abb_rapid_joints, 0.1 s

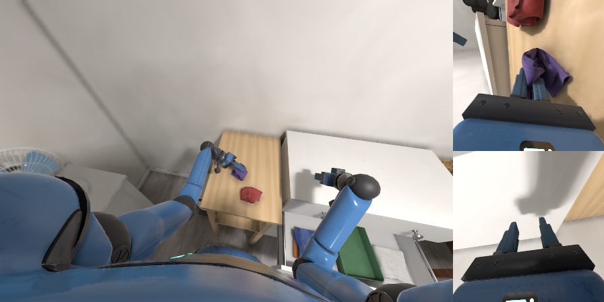R joints 23 5 129 13 -101 -16, 507 -343 456, 59 0 -81, 1 100 0, 44. L joints -1 22 71 58 -96 -5, 549 21 335, -9 -84 -53, 14 52 -84, 13. Torso joints 697. Base. Head 11 52. Camera 104 15 1054, 61 12 -78, 20 -98 0
T_ROB_R: MoveAbsJ [23.0,5.2,129.5,13.2,-100.6,-16.1], vmax, fine, tool0;
T_ROB_R: g_MoveTo 43.5;
T_ROB_L: MoveAbsJ [-0.8,21.9,70.8,58.0,-95.8,-5.1], vmax, fine, tool0;
T_ROB_L: g_MoveTo 13.5;
Set_torso [697.1];
Set_base [0.0,0.0,0.0];
Set_head [11.5,51.6];

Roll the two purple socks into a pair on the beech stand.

T_ROB_R: MoveAbsJ [23.0,5.2,129.4,13.2,-100.6,-16.0], vmax, fine, tool0;
T_ROB_L: MoveAbsJ [-0.4,22.9,68.8,58.4,-96.7,-7.1], vmax, fine, tool0;
T_ROB_L: g_MoveTo 7.4;
Set_base [-0.1,0.0,0.0];
